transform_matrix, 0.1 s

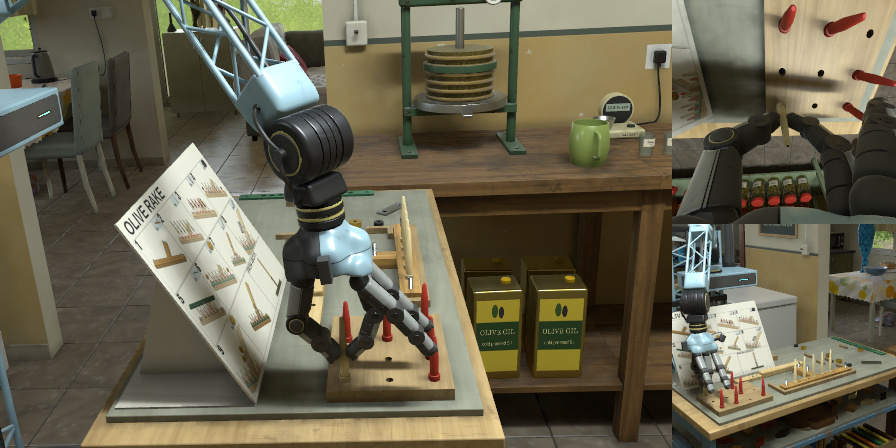R 778 -386 85, 10 0 -99, 99 1 10, 3, tips 0 -16 174, 30 110 169, 0 11 177, -30 110 168. Base. Camera 835 -1228 565, -6 94 -34, 100 5 -5
matrix: -0.015 0.994 0.104 0.778 1.000 0.015 0.005 -0.386 0.003 0.104 -0.995 0.085; gripper: 0.003; thumb: 0.000 -0.016 0.174; index: 0.030 0.110 0.169; middle: 0.000 0.011 0.177; ring: -0.030 0.110 0.168
base: 0.000 0.000 0.000

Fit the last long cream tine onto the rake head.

matrix: -0.015 0.994 0.104 0.778 1.000 0.015 0.005 -0.386 0.003 0.104 -0.995 0.087; gripper: 0.000; thumb: 0.000 0.014 0.158; index: 0.030 0.108 0.170; middle: 0.000 -0.034 0.147; ring: -0.030 0.103 0.172
